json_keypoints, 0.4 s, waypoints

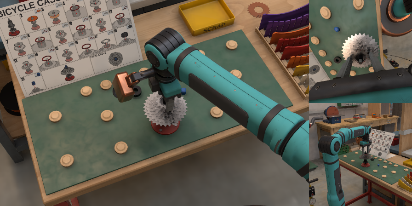R 485 242 135, 0 0 -100, -99 -14 0, 51. Camera -157 408 1143, 53 -11 -84, -24 -97 -2
{"arm": {"points": [485.0, 241.6, 255.1, 520.7, 246.6, 135.2, 450.1, 236.9, 135.0]}}

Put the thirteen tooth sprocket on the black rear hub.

{"arm": {"points": [484.6, 242.6, 255.2, 527.6, 248.0, 135.3, 442.1, 236.6, 135.2]}}
